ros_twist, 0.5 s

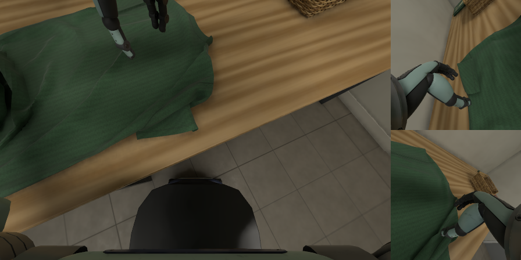R 487 84 133, 0 0 -100, 85 -53 0, 59, tips 13 3 104, 18 75 105, 4 75 105. L 719 292 132, 0 0 -100, -82 57 0, 59, tips 13 -3 104, 18 -75 105, 4 -75 105. Base. Head 0 48. Camera 280 2 292, 29 0 -96, 0 -100 0

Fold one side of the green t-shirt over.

right_twist: {linear: {x: 0.000, y: 0.000, z: 0.000}, angular: {x: 0.00, y: 0.00, z: 0.00}}
right_gripper: {position: 0.059}
right_thumb: {thumb_x: 0.000, thumb_y: 0.000, thumb_z: 0.000}
right_index: {index_x: 0.000, index_y: 0.000, index_z: 0.000}
right_middle: {middle_x: 0.000, middle_y: 0.000, middle_z: 0.000}
left_twist: {linear: {x: 0.000, y: 0.000, z: 0.000}, angular: {x: 0.00, y: 0.00, z: 0.00}}
left_gripper: {position: 0.060}
left_thumb: {thumb_x: 0.000, thumb_y: 0.000, thumb_z: 0.000}
left_index: {index_x: 0.000, index_y: 0.000, index_z: 0.000}
left_middle: {middle_x: 0.000, middle_y: 0.000, middle_z: 0.000}
cmd_vel: {linear: {x: -0.002, y: 0.059}, angular: {z: -0.392}}
head: {pan: 0.00, tilt: 0.00}
